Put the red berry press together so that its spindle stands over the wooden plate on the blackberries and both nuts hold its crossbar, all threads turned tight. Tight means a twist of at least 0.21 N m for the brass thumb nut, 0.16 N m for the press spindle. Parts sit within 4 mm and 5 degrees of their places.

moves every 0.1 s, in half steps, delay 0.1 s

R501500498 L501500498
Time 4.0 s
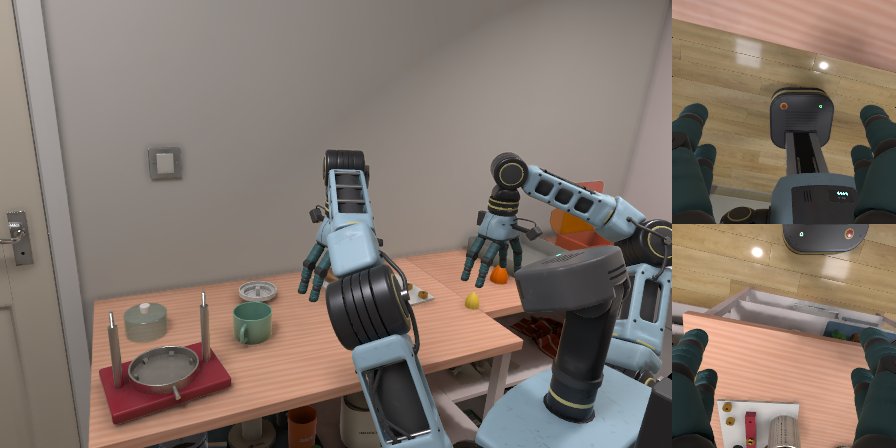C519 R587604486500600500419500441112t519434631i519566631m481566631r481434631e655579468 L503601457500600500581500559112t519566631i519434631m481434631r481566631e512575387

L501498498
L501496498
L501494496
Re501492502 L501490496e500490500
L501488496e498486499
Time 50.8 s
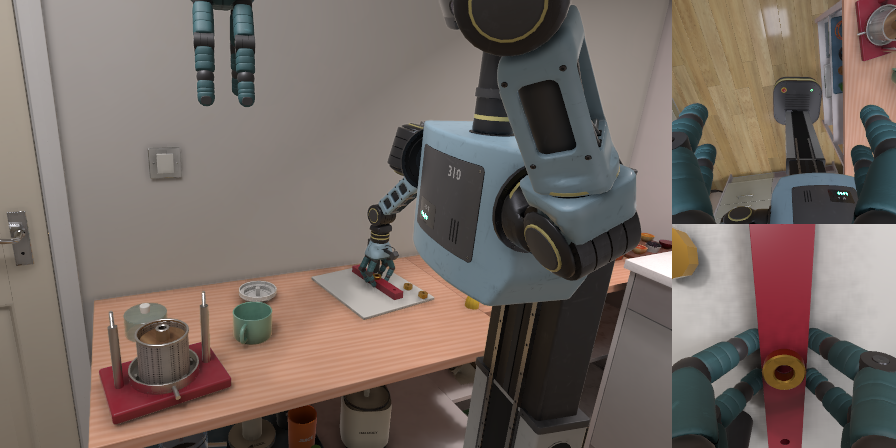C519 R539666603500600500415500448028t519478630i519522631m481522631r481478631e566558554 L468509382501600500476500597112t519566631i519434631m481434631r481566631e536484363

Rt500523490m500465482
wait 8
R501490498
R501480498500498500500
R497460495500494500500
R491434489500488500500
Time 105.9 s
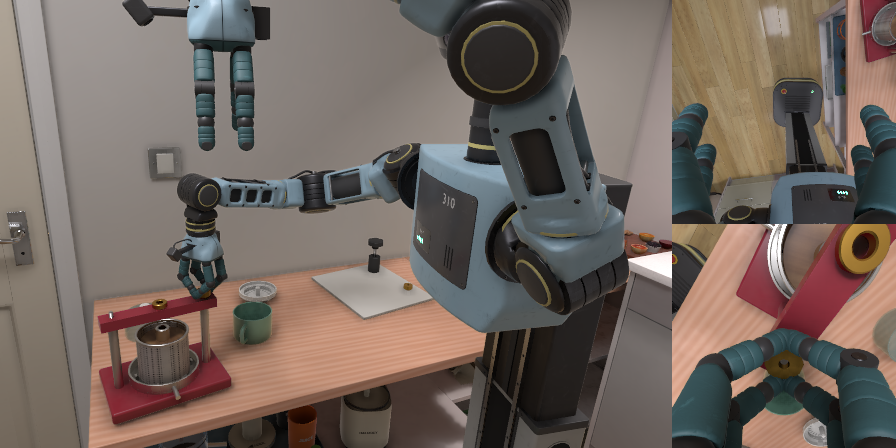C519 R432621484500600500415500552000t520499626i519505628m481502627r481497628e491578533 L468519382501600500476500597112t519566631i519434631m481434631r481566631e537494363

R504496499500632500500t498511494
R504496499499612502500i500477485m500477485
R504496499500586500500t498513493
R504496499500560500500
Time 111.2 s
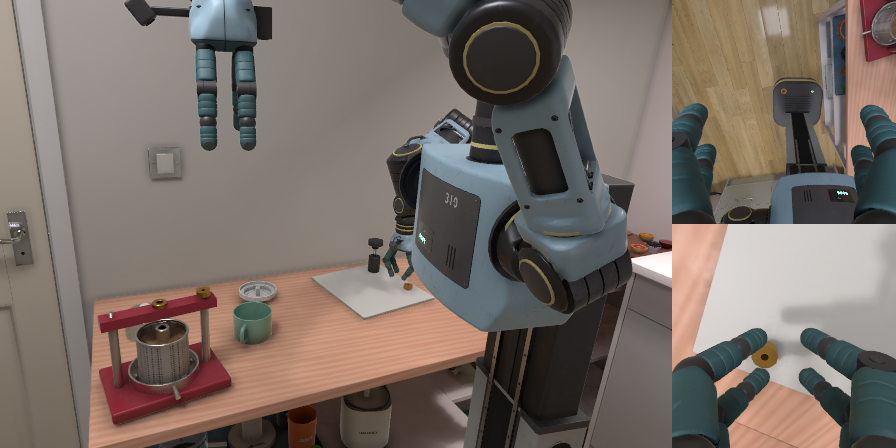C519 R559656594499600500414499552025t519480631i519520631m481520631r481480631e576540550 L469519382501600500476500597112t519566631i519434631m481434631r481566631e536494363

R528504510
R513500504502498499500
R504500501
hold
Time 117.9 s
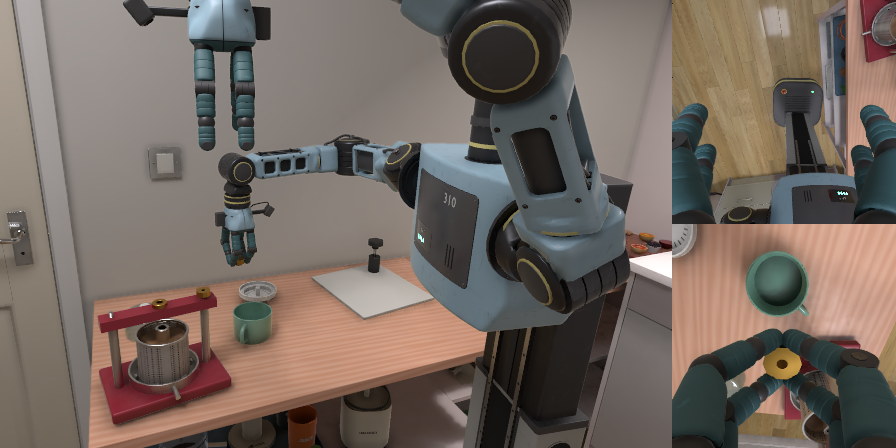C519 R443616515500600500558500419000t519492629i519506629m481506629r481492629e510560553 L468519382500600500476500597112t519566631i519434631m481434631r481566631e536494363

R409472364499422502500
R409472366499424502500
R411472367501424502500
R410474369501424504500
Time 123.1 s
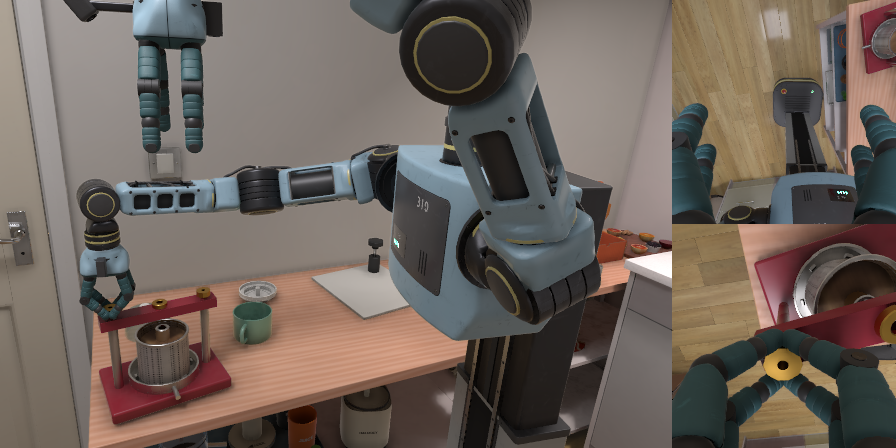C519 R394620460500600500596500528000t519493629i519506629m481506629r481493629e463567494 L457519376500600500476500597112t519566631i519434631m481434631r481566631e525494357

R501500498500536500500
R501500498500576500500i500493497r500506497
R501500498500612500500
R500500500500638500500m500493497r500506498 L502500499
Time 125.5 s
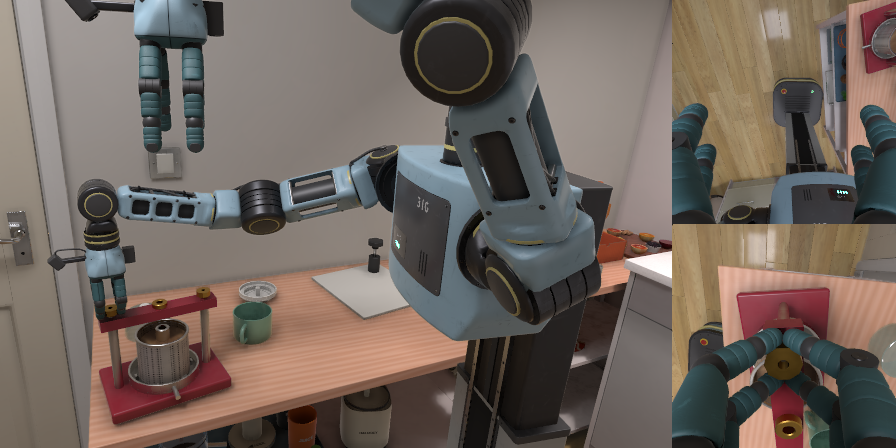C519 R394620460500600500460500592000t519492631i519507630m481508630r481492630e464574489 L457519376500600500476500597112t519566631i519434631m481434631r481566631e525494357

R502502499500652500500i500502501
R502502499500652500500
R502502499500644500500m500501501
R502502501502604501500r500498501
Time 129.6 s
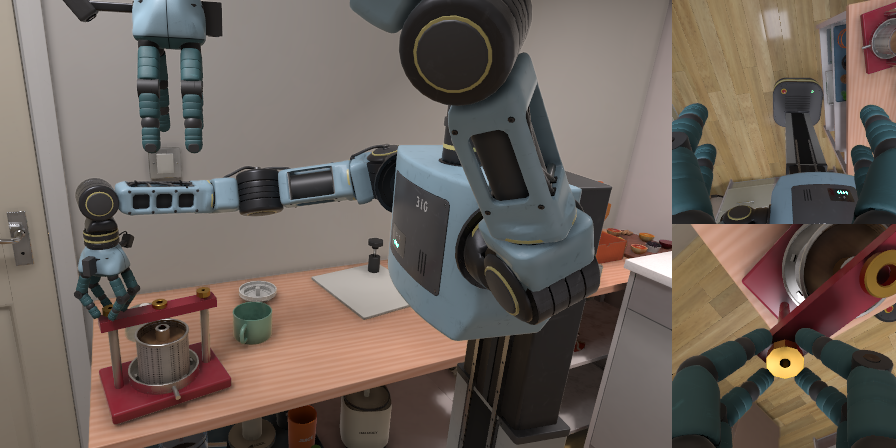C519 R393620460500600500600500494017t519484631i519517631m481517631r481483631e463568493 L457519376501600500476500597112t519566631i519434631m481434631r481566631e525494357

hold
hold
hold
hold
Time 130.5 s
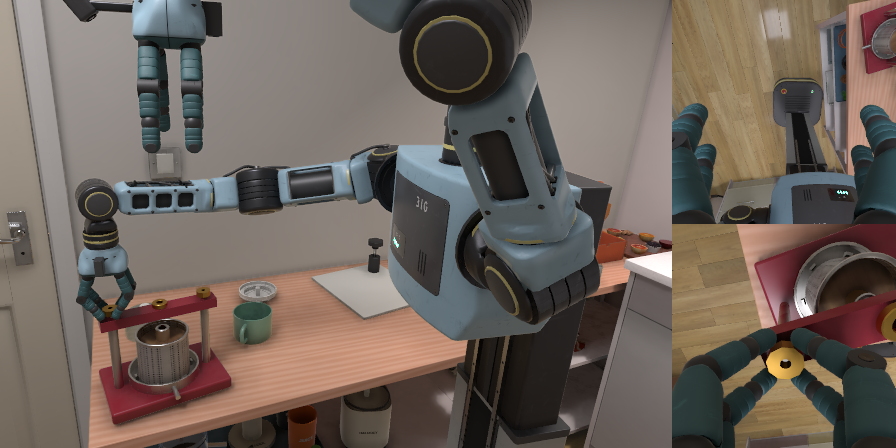C519 R393620460500600500597500524009t519487631i519513631m481513631r481487631e463567493 L457519376501600500476500597112t519566631i519434631m481434631r481566631e525494357

R502498499500606500500t500505498i500491496m500490495r500508496
R504498499499630502500t500507497i500489495m500487494r500511495
R504498499499638502500
R502498499499642502500t500504499i500491496m500489496r500509497e499500496
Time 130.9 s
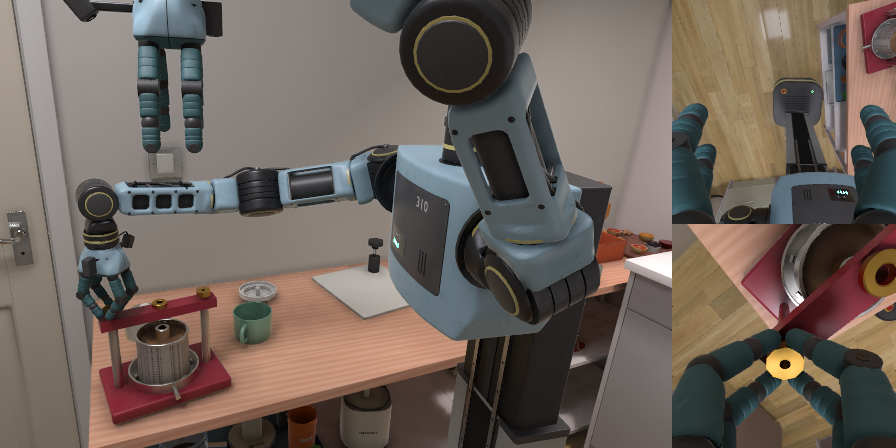C519 R393620460500600500596500472001t519491629i519508630m481510630r481491629e463568493 L457519376501600500476500597112t519566631i519434631m481434631r481566631e525494357

R502496499500642500500r500509496
R502496499500644500500
R502498499500642500500r500510496
R501498498500642500500
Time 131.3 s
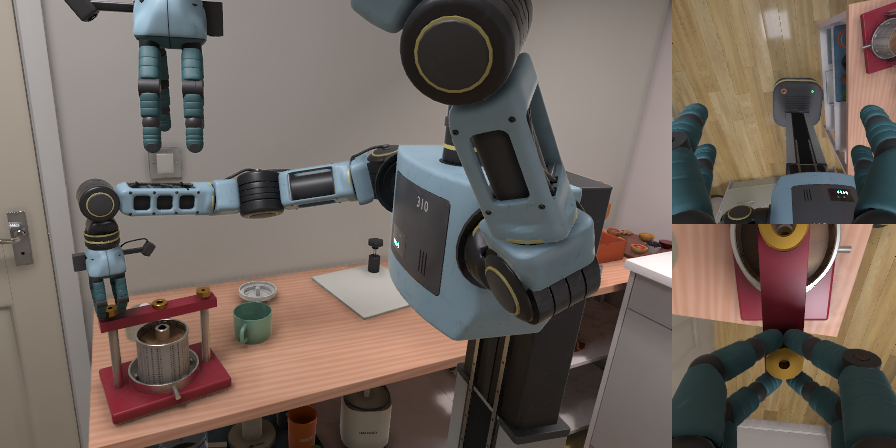C519 R394620460500600500545500411000t519492629i519508629m481509630r481491629e463569493 L457519376500600500476500597112t519566631i519434631m481434631r481566631e525494357

R502498501499642502500
R502498501499644502500
R502498501500644500500
R500498500500642500500
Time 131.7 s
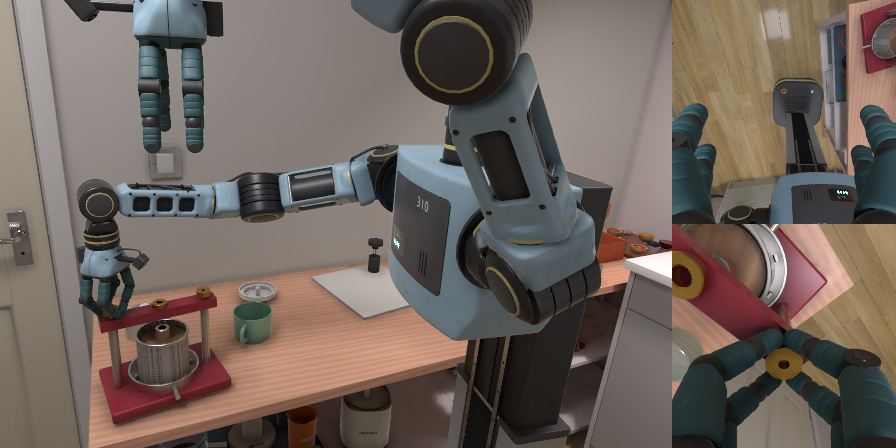C519 R394620460500600500465500406000t519492629i519507629m481509630r481491630e463571492 L457519376500600500476500597112t519566631i519434631m481434631r481566631e525494357

R502498501500642500500
R502498501499642502500i500493497m500491496r500510496e498504491
R502498501499644502500
R502498501499644502500
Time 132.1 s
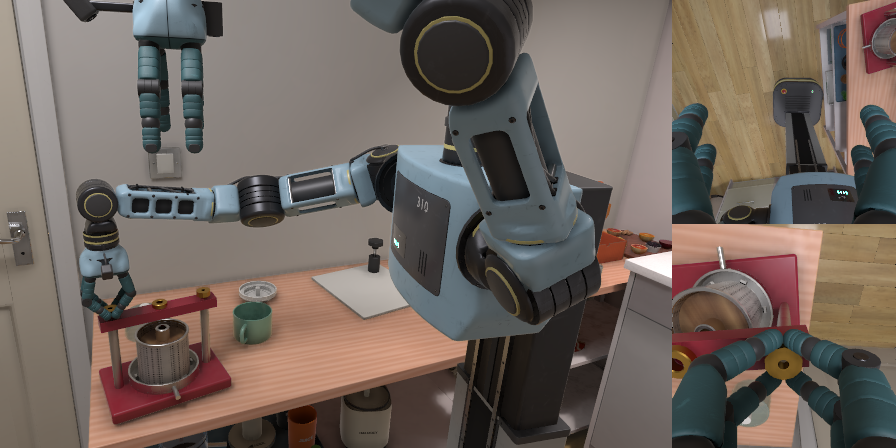C519 R394620460500600500407500462000t519492629i519507629m481509630r481490630e463572491 L457519376500600500476500597112t519566631i519434631m481434631r481566631e525494357

R502498501500642500500
R502498501500642500500
R504498501500642500500r500510495
R504498501499642502500e500506494
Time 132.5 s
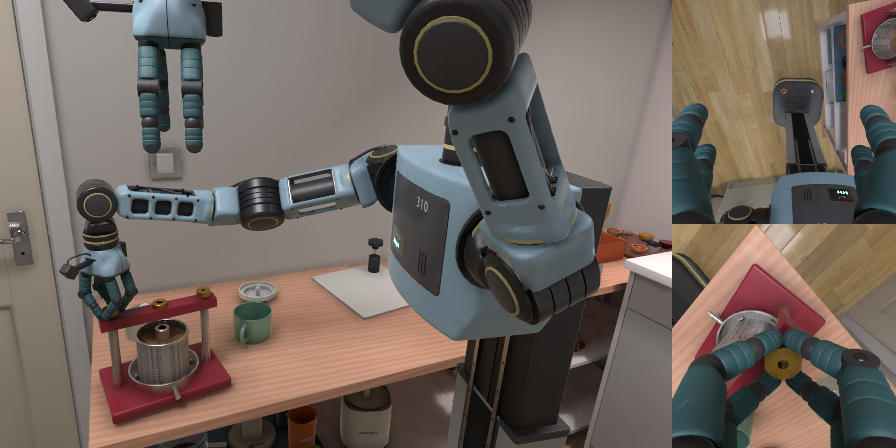C519 R393620460500600500409500542000t519492629i519507629m481509630r481490630e464573489 L457519376501600500476500597112t519566631i519434631m481434631r481566631e525494357

R504498501501642502500
R504498501501642502500
R504498499500644500500
R502498499500644500500
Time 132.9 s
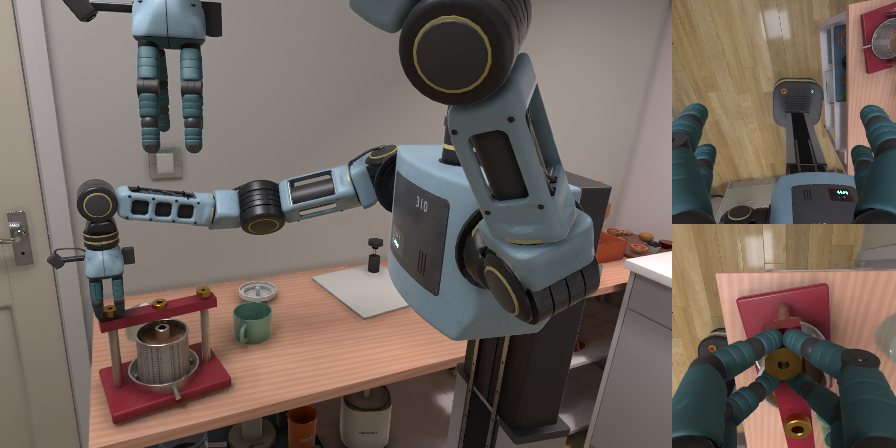C519 R393620460500600500470500595000t519492629i519507629m481509630r481490630e464575489 L457519376501600500476500597112t519566631i519434631m481434631r481566631e525494357

R502498499500642500500e499498487
R502498499502642501500
R502498499501634502500t500503498
R502498499501598502500
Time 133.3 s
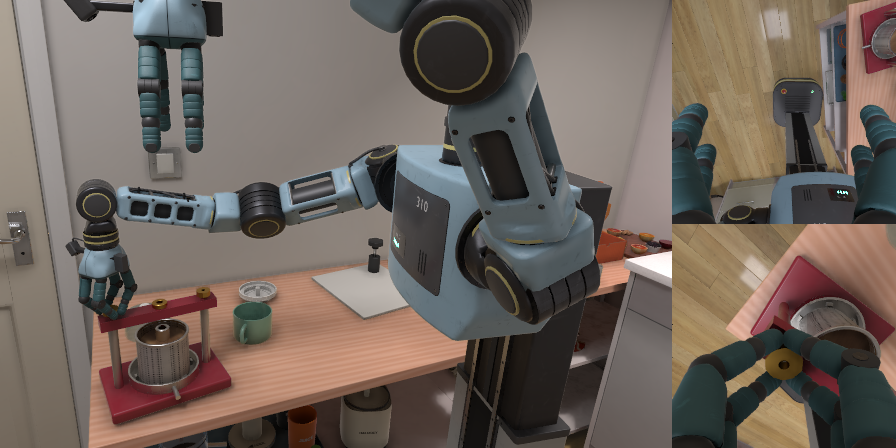C519 R393620460500600500550500587000t519492629i519507629m481509630r481491629e464575487 L457519376500600500476500597112t519566631i519434631m481434631r481566631e525494357

hold
R502498499500518500500r500510496
hold
hold
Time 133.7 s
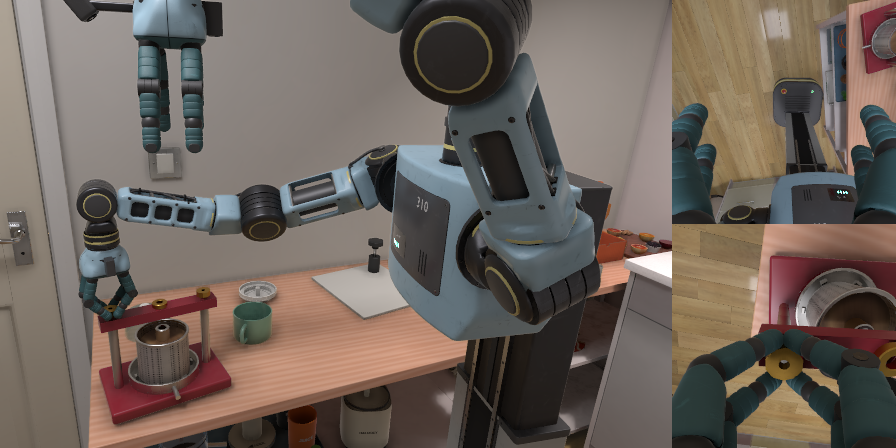C519 R393621460500600501581500558000t519492629i519507629m481509630r481491629e465577486 L457519376500600500476500597112t519566631i519434631m481434631r481566631e525494357

hold
R502496499500498500500t500501500i500497499m500495498r500505498
R502496499500494500500t500499500i500499500m500499500r500500499
R502498499500484500500t500498500i500502500m500502500r500498500
R504498499499468502500t500496500i500503500m500503500r500497500
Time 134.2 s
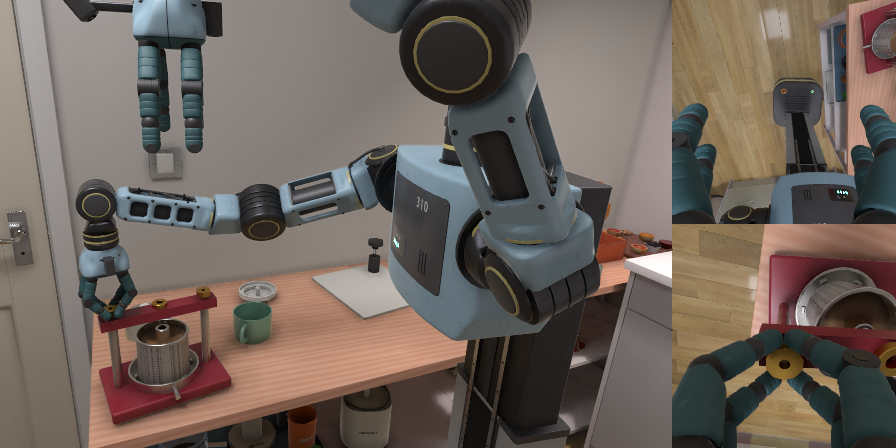C519 R393620460500600500580499559001t519491629i519508630m481510630r481490630e465576486 L457519376501600500476500597112t519566631i519434631m481434631r481566631e525494357

R504498499499432502500t500497500r500497500
R504498501500396500500
R504498501500370500500i500500499m500502500
R502498501500358500500r500501500
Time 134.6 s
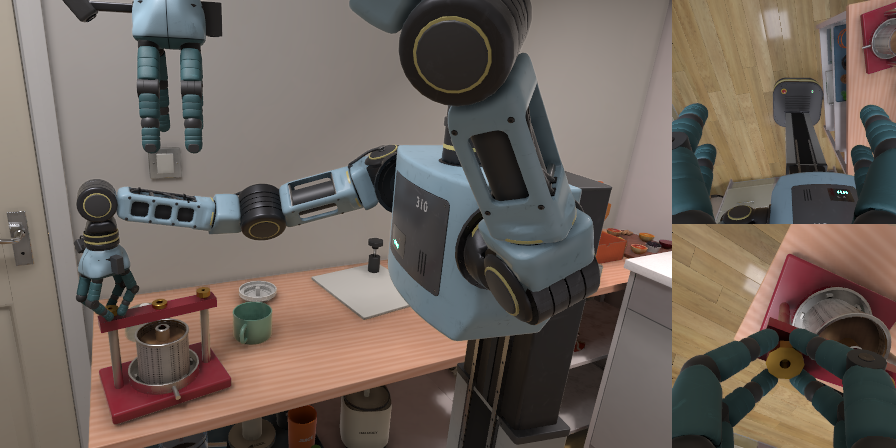C519 R393620460500600500550500587007t519488629i519512630m481513630r481487630e465576487 L457519376501600500476500597112t519566631i519434631m481434631r481566631e525494357

R504500501500356500500r500501500
R504498501500354500500
R504498501500354500500
R502498501500354500500e494482507
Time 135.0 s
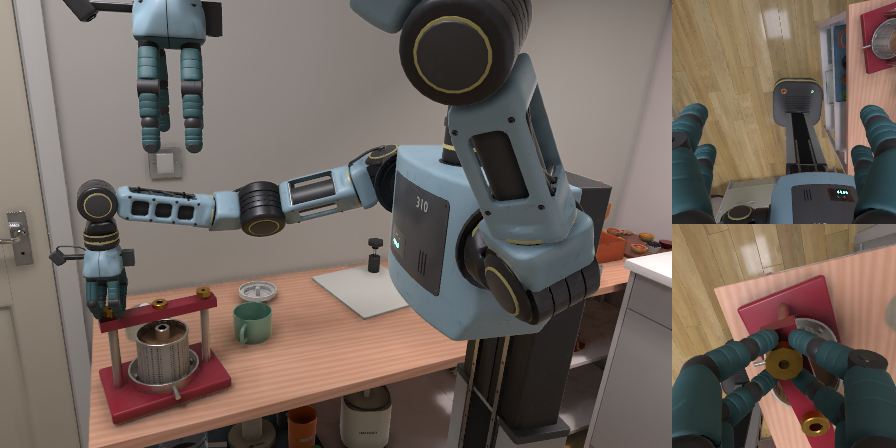C519 R393620460500600500459499591007t519488629i519511629m481514630r481487630e464575489 L457519376501600500476500597112t519566631i519434631m481434631r481566631e525494357

R502498501500354500500m500499500
R504498501500354500500
R504498501500354500500
R504498501501356498500
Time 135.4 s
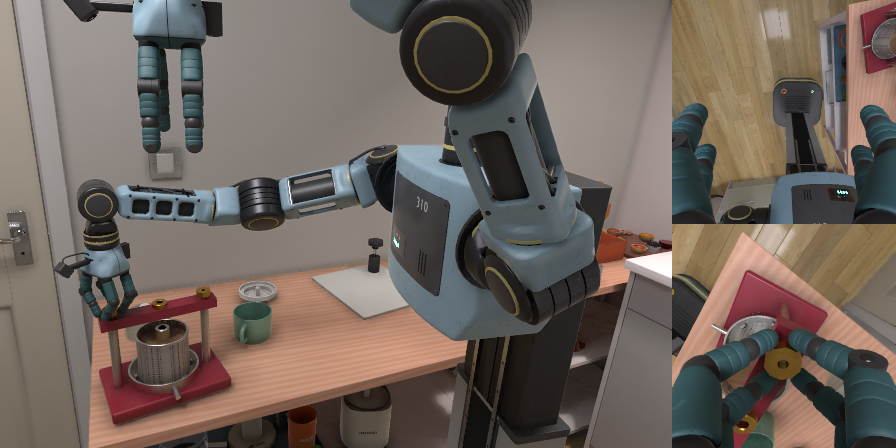C519 R393620460500600500408499540007t519488629i519511629m481513630r481487630e464573490 L457519376500600500476500597112t519566631i519434631m481434631r481566631e525494357

R502498499501356498500
R504498499501354498500t500501500
R504498499500354500500
R504498501500354500500
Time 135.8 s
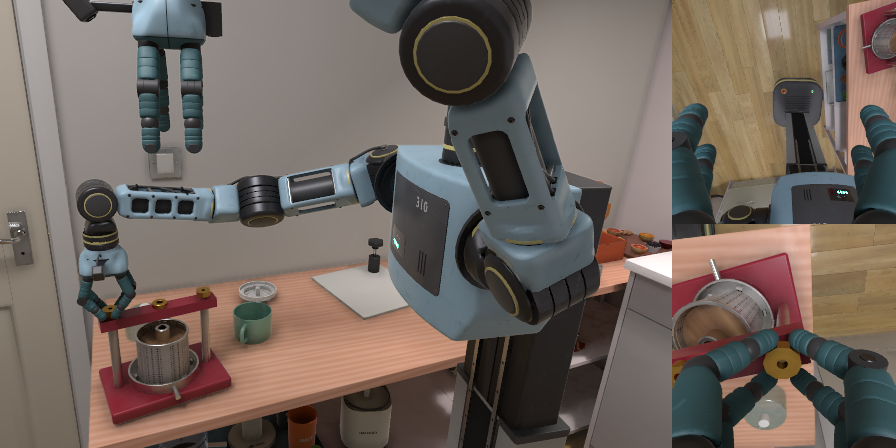C519 R393620460500600501409500458007t519489629i519511629m481513630r481487630e463572491 L457519376501600500476500597112t519566631i519434631m481434631r481566631e525494357

R504498501500354500500
R504498501500354500500
R502498501500354500500e496484501
R502498501501356498500
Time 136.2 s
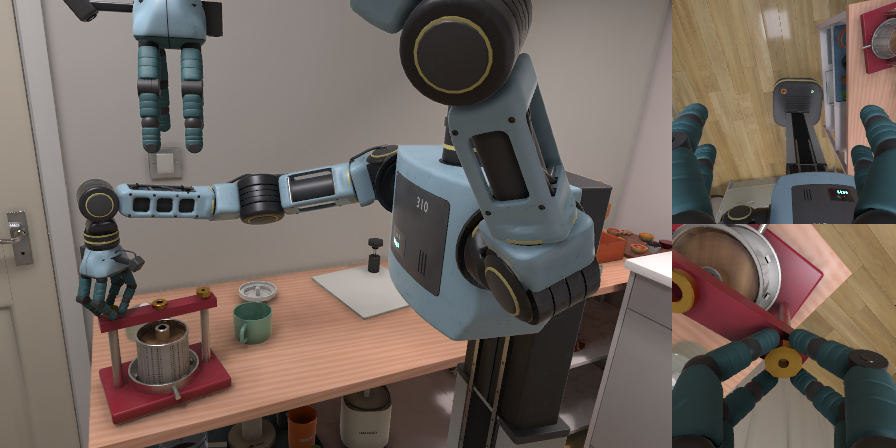C519 R393620460500600500471500404006t519489629i519512629m481513630r481487630e463571492 L457519376500600500476500597112t519566631i519434631m481434631r481566631e525494357

R502498501501356498500
R504498501500354500500t499499500i500499500
R502500501500354500500
R502500501500354500500
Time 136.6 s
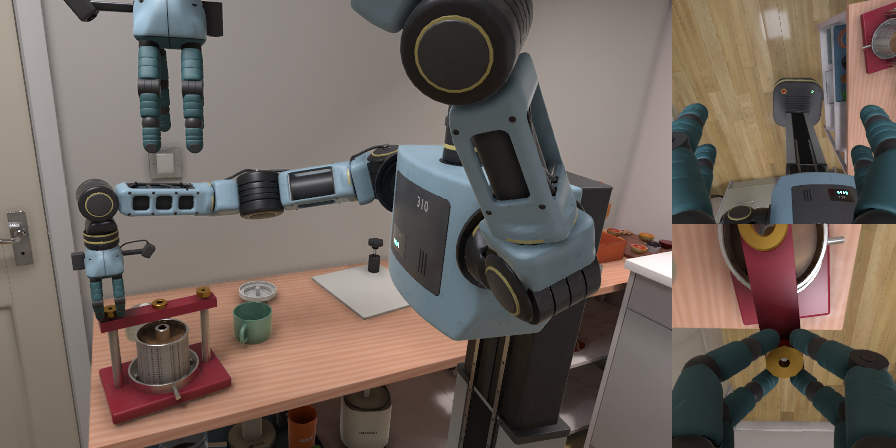C519 R393620460500600500552500415007t519489629i519512630m481513630r481487630e463569492 L457519376500600500476500597112t519566631i519434631m481434631r481566631e525494357

R502498501500354500500i500498500
R504498499500354500500
R504498499500354500500
R504498499500362500500t501500500i500497499
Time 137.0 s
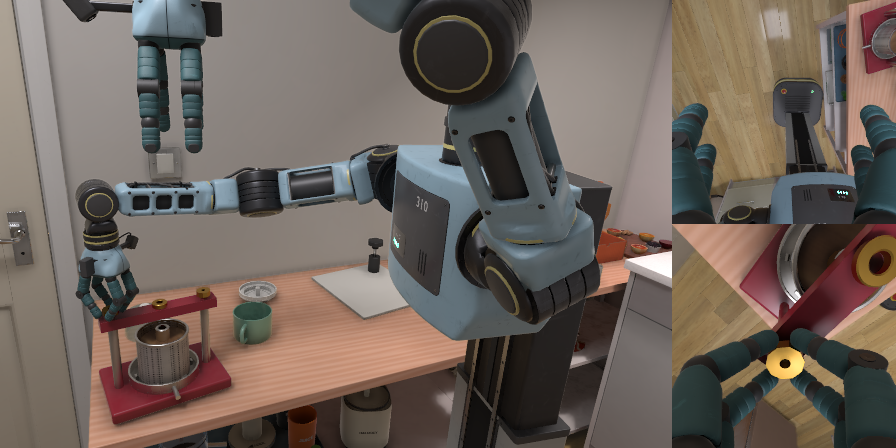C519 R393620460500600500598500482008t518488629i519512630m481513630r481487630e463568493 L457519376501600500476500597112t519566631i519434631m481434631r481566631e525494357

R502498501500402500500
R504498501500448500500
R504498501500482500500
R504498499
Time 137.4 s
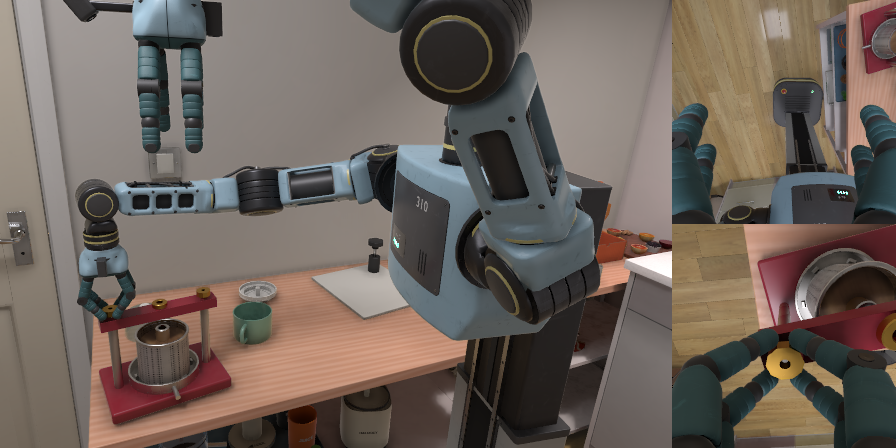C519 R393620460500600500594500535007t519488629i519512630m481513630r481487630e463568493 L457519376501600500476500597112t519566631i519434631m481434631r481566631e525494357

Ri500498499m500501500
hold
R502498501500502500500t499500502i500498501m500498501r500502501
R502498499500506500500m500497501
R502498499500516500500t499501502i500499501r500499501
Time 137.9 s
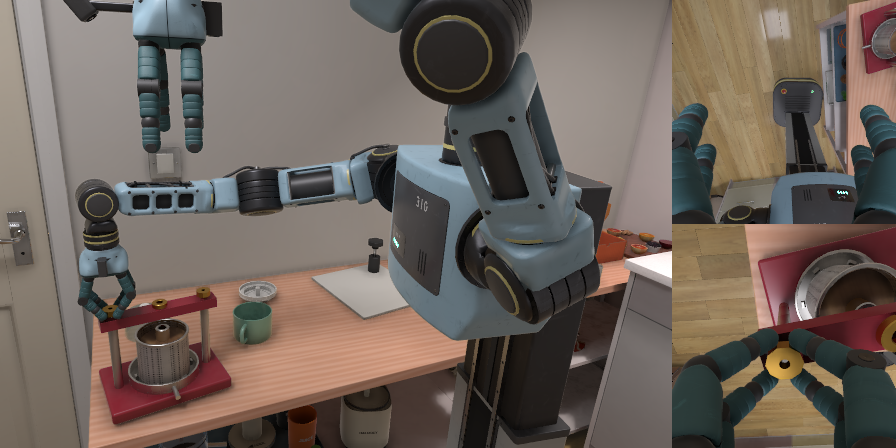C519 R393620460500600500594500535007t519488630i519511631m481513631r481488630e463568493 L457519376501600500476500597112t519566631i519434631m481434631r481566631e525494357

R504500499499530502500t500499500i500498499m500498499r500501500
R504500501499556502500t500502499i500493497m500493497r500506498e498496501
R504500501500592500500t500508497i500487495m500486494r500513495
R502498499500622500500t500508497i500487495r500513495
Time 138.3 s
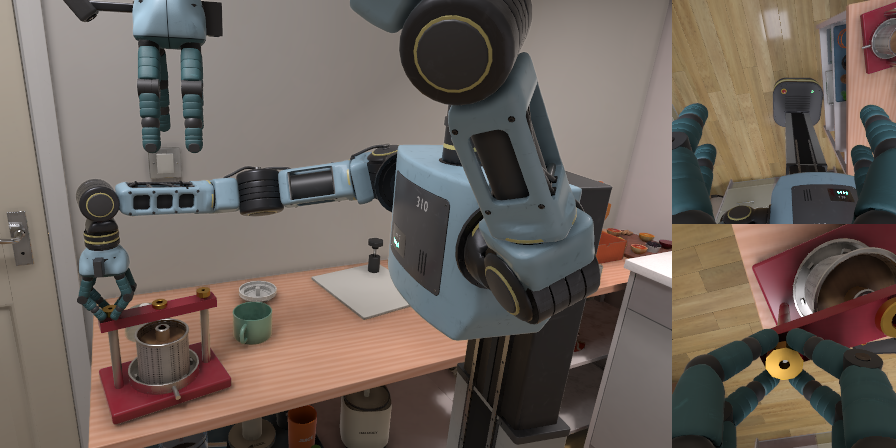C519 R393620460500600500599500515004t518489630i519509630m481511631r481490630e463568493 L457519376501600500476500597112t519566631i519434631m481434631r481566631e525494357

R502498499500638500500
R502498499500644500500
R502498499500644500500
R502498499502644501500
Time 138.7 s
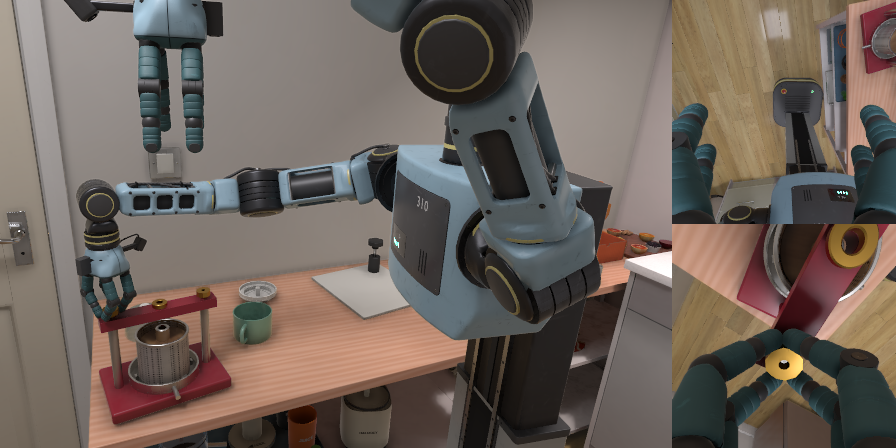C519 R394621460500600500581500441000t519492630i519507630m481510630r481491630e463568493 L457519376500600500476500597112t519566631i519434631m481434631r481566631e525494357

R501498498502644501500i500491496
R501498498501646502500
R500498500499646502500
R502498501499646502500e499502496
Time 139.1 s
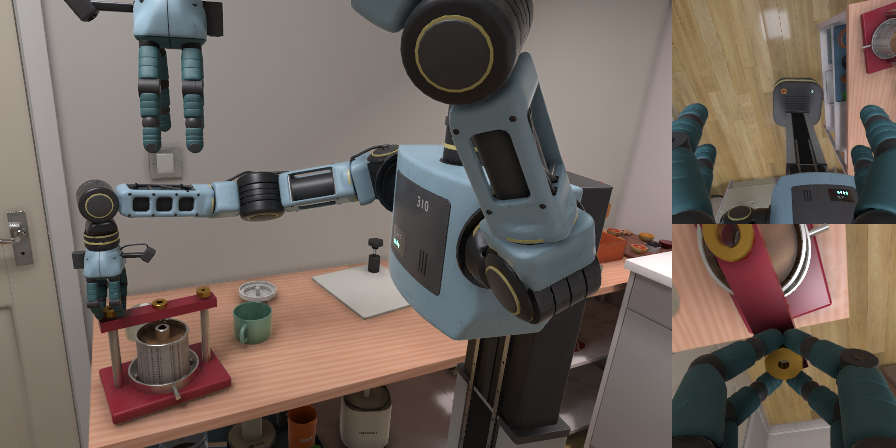C519 R394621460500600501511501401000t519492630i519507630m481509630r481491630e463570492 L457519376500600500476500597112t519566631i519434631m481434631r481566631e525494357

R502498501500646500500
R502498501500646500500
R502498501500644500500
R502498501499644502500
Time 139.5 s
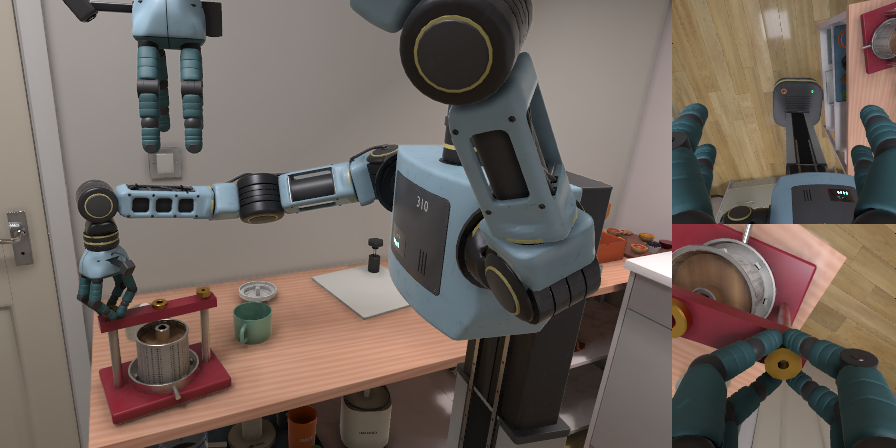C519 R394621460500600501433501426000t519491630i519506630m481509630r481491630e463570491 L457519376501600500476500597112t519566631i519434631m481434631r481566631e525494357

R502498501499644502500
R502498501499646502500
R502498501500646500500i500492496m500490496r500510496
R504498501500644500500
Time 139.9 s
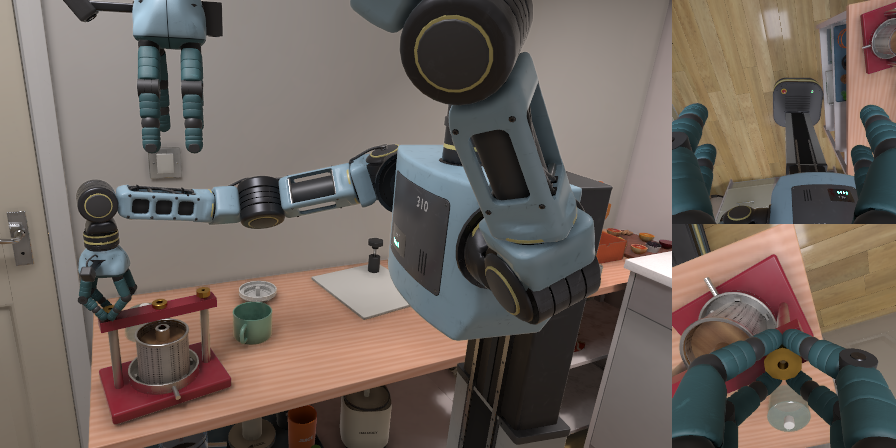C519 R393621460500600500400500500000t519491630i519506630m481509630r481491630e464572490 L457519376501600500476500597112t519566631i519434631m481434631r481566631e525494357

R504498501500644500500e500502494
R504498501501644502500
R504498501501644502500t500504499r500509496
R504498501499646502500i500493497
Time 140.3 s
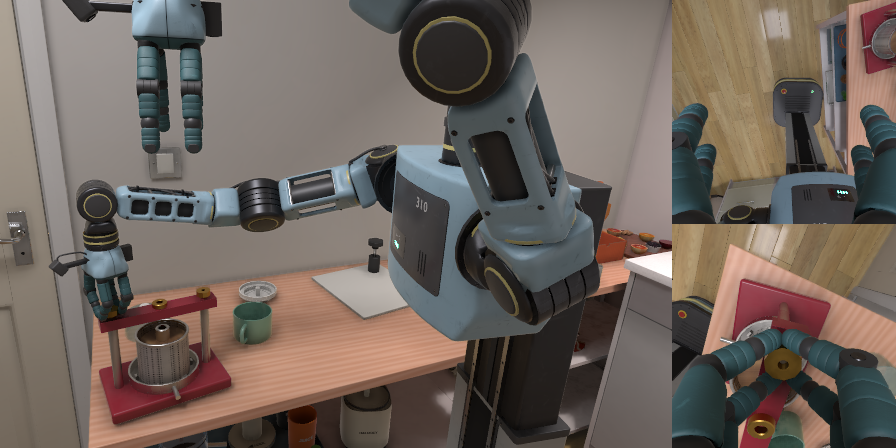C519 R393621460500600500433500574000t519491630i519506630m481509631r481491630e464573490 L457519376501600500476500597112t519566631i519434631m481434631r481566631e525494357

R504498499500646500500
R502498499500644500500m500491496r500508496
R502498499500644500500t500502499i500495498m500493497r500507497
R502498499499644502500i500496498m500494497r500506497
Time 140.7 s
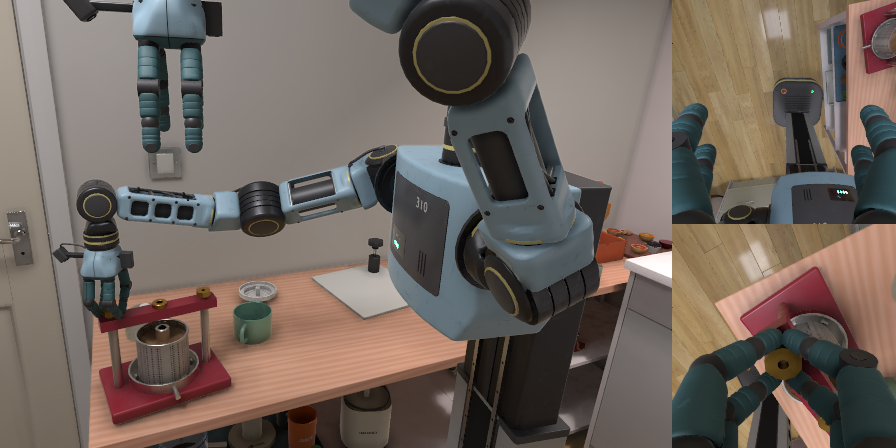C519 R393621460500600500511500599000t519492630i519506630m481509631r481490630e464575488 L457519376501600500476500597112t519566631i519434631m481434631r481566631e525494357

R502498499501644502500t500501499i500497498r500505498e501502490
R502498499502620501500m500494497
R502498499500576500500i500495498m500493497r500506498
R502498499500534500500t499504498i500492496m500489495r500509496
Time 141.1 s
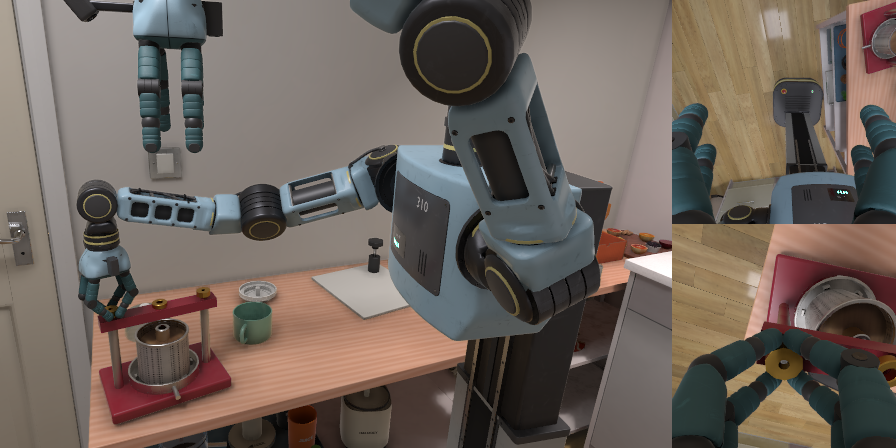C519 R393621460500600501577500564000t519492630i519507630m481510631r481491630e465576487 L457519376501600500476500597112t519566631i519434631m481434631r481566631e525494357

Rt499505498i500490496m500488495r500510495
Rr500510495
Rm500488495
Rr500510496
R502498499500496500500t500501499i500495497m500492496r500506497
R502498499500494500500t500496501i500504500m500501499r500498500
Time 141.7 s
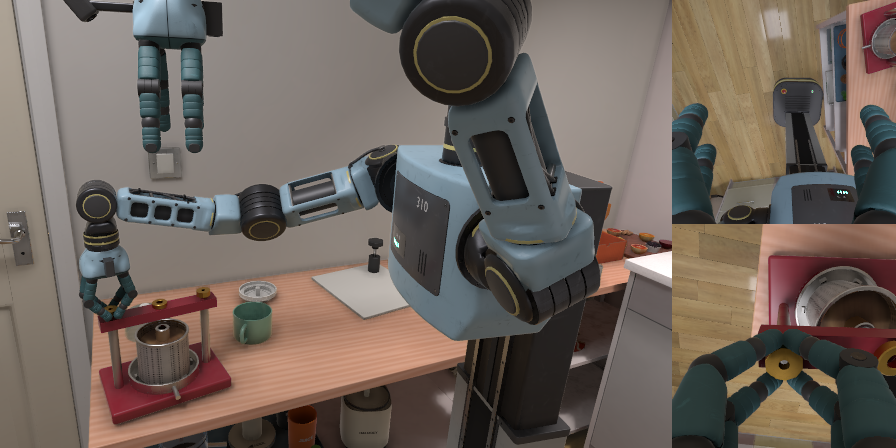C519 R393621460500600501582499557000t519492629i519506630m481510630r481491630e465576486 L457519376501600500476500597112t519566631i519434631m481434631r481566631e525494357

R502498499500484500500t500492502i500509501m500506501r500493501
R502498499499468502500t500492502i500510501m500507501r500492501
R504498501500432500500t500494501i500509501m500507501r500492501
R504498501500396500500r500496501
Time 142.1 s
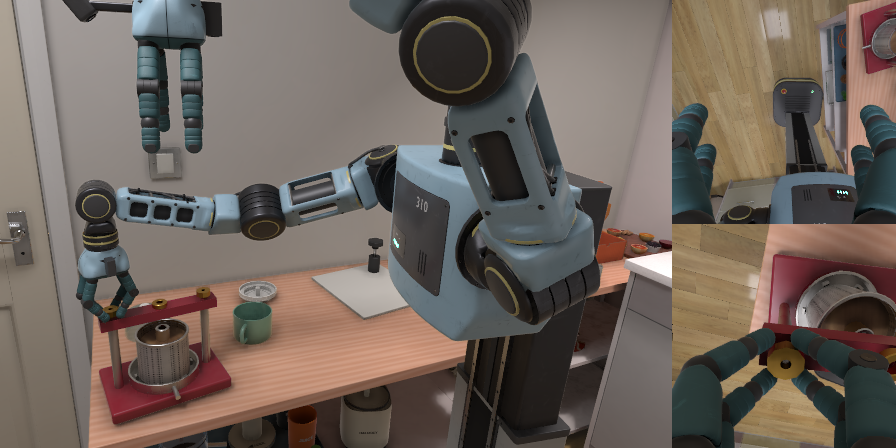C519 R393621460500600500575500566014t519485631i519515631m481515631r481485631e465576486 L457519376501600500476500597112t519566631i519434631m481434631r481566631e525494357

R504498501500370500500t500499500i500501500m500501500r500499500
R504498501500360500500
R504498501500358500500i500499500r500501500
R504498501500356500500
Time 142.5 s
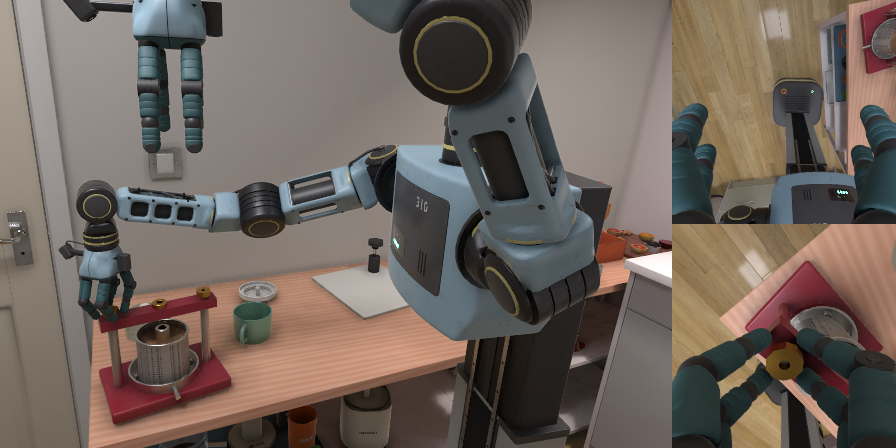C519 R393621460500600501512499599018t519483631i519517631m481517631r481483631e464575488 L457519376501600500476500597112t519566631i519434631m481434631r481566631e525494357

R504498499500356500500
R504498499500356500500
R504498499500356500500e494484507
R502498501501356498500
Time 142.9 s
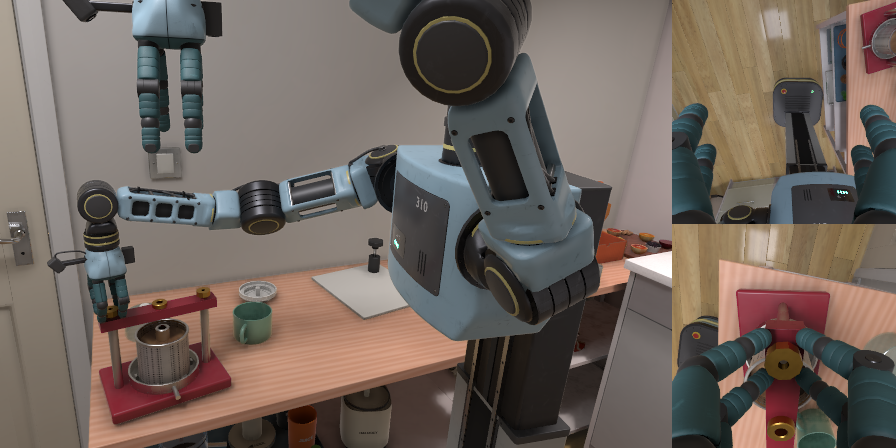C519 R393621460500600501435499576018t519483631i519517631m481517631r481483631e464575489 L457519376501600500476500597112t519566631i519434631m481434631r481566631e525494357

R504498501501356498500
R504498501499356498500
R504498501498356499500
R504498501500356500500
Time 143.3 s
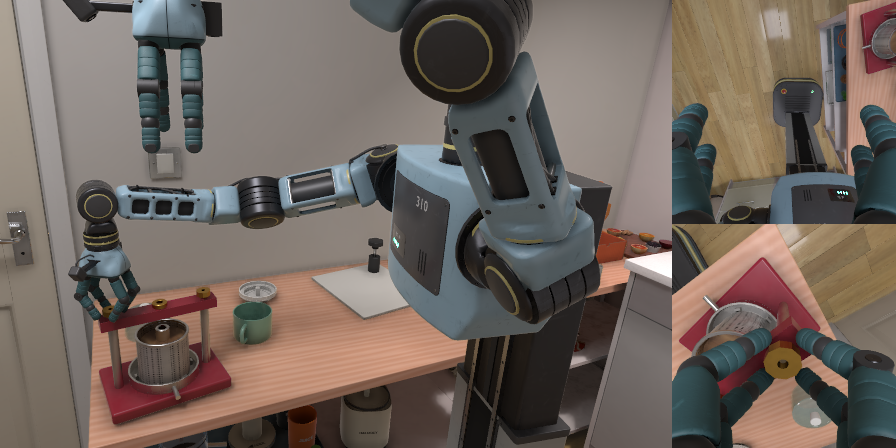C519 R393621460500600501400500502018t519483631i519517631m481517631r481483631e464572490 L457519376501600500476500597112t519566631i519434631m481434631r481566631e525494357

R504498499500356500500
R504498499500356500500
R502498499501356498500
R502498501500356500500
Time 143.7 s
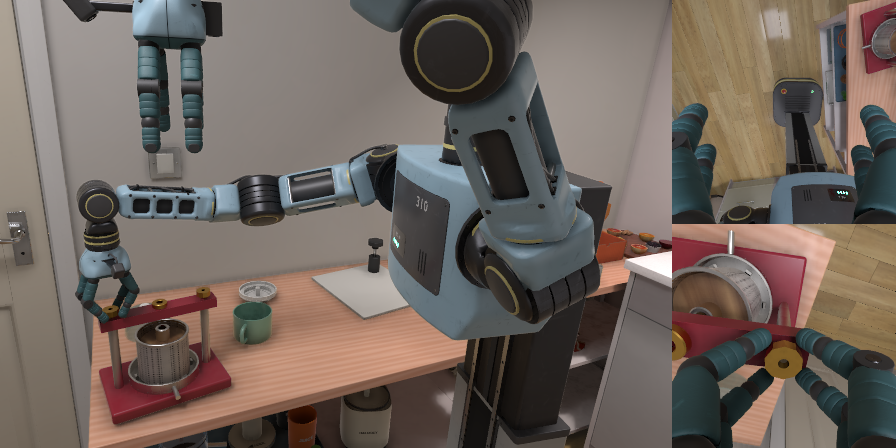C519 R393621460500600500431500427018t519483631i519517631m481517631r481483631e463572492 L457519376501600500476500597112t519566631i519434631m481434631r481566631e525494357

R502498501500356500500
R504498501500356500500e497488503
R504498501500356500500
R504498499500356500500
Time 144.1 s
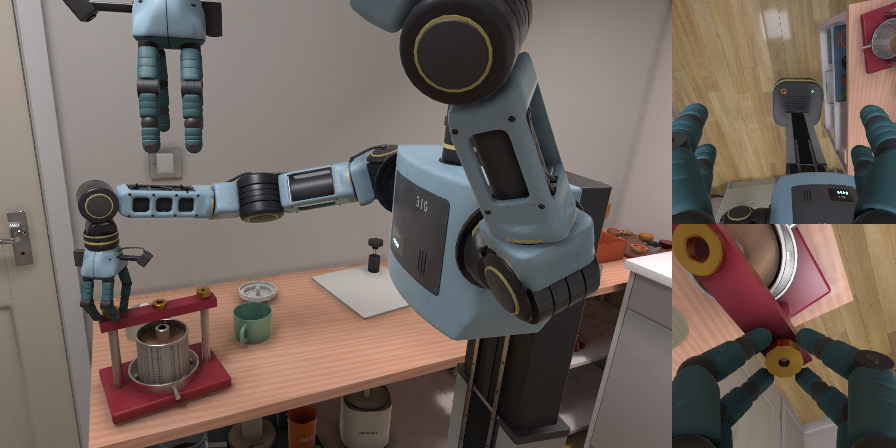C519 R393621460500600500508500400018t519483631i519517631m481517631r481483631e463570492 L457519376501600500476500597112t519566631i519434631m481434631r481566631e525494357

R504498499500356500500
R504498499500356500500
R504498499500356500500
R504498499502364501500
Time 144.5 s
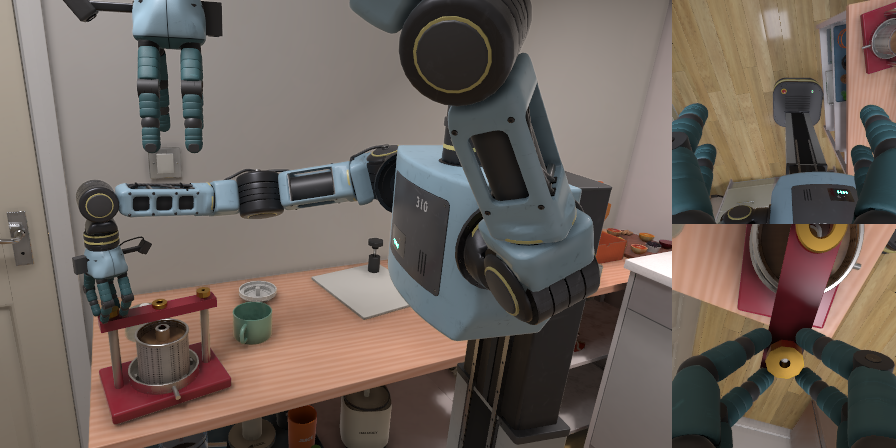C519 R393621460500600500579500439018t519483631i519517631m481517631r481483631e463569493 L457519376501600500476500597112t519566631i519434631m481434631r481566631e525494357

R504498501502402501500
hold
R504498501500482500500
hold
